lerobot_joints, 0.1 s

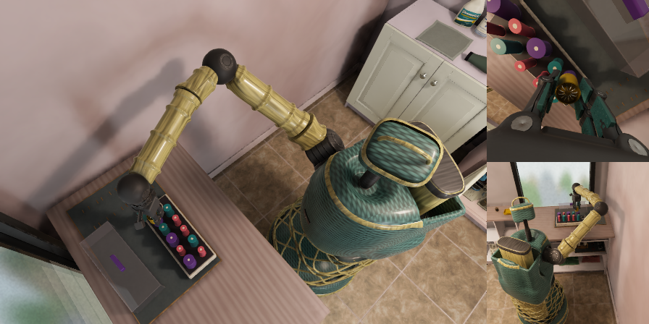R joints 131 30 59 93 125 82 -8, 760 -103 176, 0 0 -100, 86 -51 0, 36. Torso joints 413. Base. Camera 571 294 1212, -14 -45 -88, -97 25 3
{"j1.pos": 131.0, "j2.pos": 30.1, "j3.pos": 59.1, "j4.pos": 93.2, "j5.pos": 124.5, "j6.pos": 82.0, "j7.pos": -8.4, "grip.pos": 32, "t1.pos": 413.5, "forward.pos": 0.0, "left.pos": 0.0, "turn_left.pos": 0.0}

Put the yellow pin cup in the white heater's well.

{"j1.pos": 131.0, "j2.pos": 34.0, "j3.pos": 59.2, "j4.pos": 94.3, "j5.pos": 122.4, "j6.pos": 83.7, "j7.pos": -17.7, "grip.pos": 29, "t1.pos": 413.5, "forward.pos": -0.1, "left.pos": 0.0, "turn_left.pos": 0.0}
